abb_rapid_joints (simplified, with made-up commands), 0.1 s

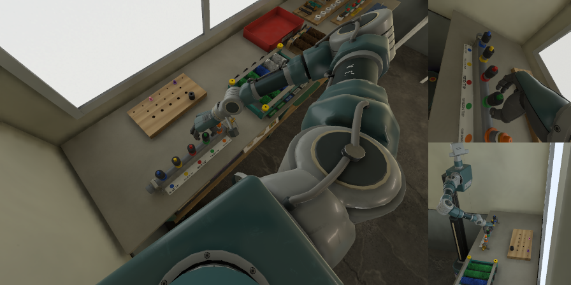R joints 77 68 -124 112 84 -15 -29, 387 -187 108, 2 0 -100, 42 91 1, 45, tips 15 17 124, 24 77 126, 6 77 126, -10 40 66, -22 40 59. Torso joints 905. Base. Head -34 66. Camera 102 -39 753, 33 -23 -91, -57 -82 0
MoveAbsJ [77.3,68.0,-124.0,112.1,84.1,-14.7,-28.6], v10, fine, tool0;
g_MoveTo 45.0;
Set_thumb [15.4,16.8,124.4];
Set_index [24.1,76.8,125.8];
Set_middle [6.0,76.7,125.8];
Set_ring [-9.8,39.9,65.9];
Set_little [-21.7,39.5,59.2];
Set_torso [904.9];
Set_base [0.0,0.0,0.0];
Set_head [-34.5,65.9];

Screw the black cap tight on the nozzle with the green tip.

MoveAbsJ [75.2,66.9,-119.9,109.0,104.8,-21.6,-56.4], v200, fine, tool0;
g_MoveTo 45.2;
Set_thumb [15.4,16.7,124.4];
Set_index [24.0,76.3,125.7];
Set_middle [6.0,76.5,125.8];
Set_ring [-9.8,39.8,65.9];
Set_little [-21.5,39.6,59.3];
